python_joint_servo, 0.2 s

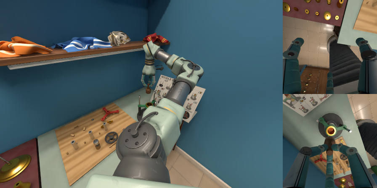R joints 73 126 -62 82 -131 133 11, 46 -728 310, 0 0 -100, 18 98 0, 12, tips 0 -14 145, 11 7 145, -13 7 146. L joints 110 9 -88 90 -108 116 -47, 451 -28 325, 0 0 -100, 0 -100 0, 142, tips 0 82 147, 71 -41 147, -71 -41 147. Torso joints 377. Base. Head -84 32. Camera 33 -92 634, 9 -84 -53, -99 -10 0
right.servo_j([1.275, 2.196, -1.080, 1.426, -2.290, 2.320, 0.187])
right.gripper.move(0.012)
right.move_thumb(0.000, -0.014, 0.145)
right.move_index(0.011, 0.007, 0.145)
right.move_middle(-0.013, 0.007, 0.146)
left.servo_j([1.928, 0.156, -1.544, 1.567, -1.893, 2.027, -0.816])
left.gripper.move(0.142)
left.move_thumb(0.000, 0.082, 0.147)
left.move_index(0.071, -0.041, 0.147)
left.move_middle(-0.071, -0.041, 0.147)
torso.move(0.377)
base.move(0.000, 0.000, 0.000)
head.move(-1.466, 0.560)

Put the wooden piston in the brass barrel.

right.servo_j([1.458, 2.213, -1.282, 1.518, -2.299, 2.211, 0.288])
right.gripper.move(0.000)
right.move_thumb(0.000, -0.002, 0.139)
right.move_index(-0.006, -0.002, 0.135)
right.move_middle(0.005, -0.003, 0.135)
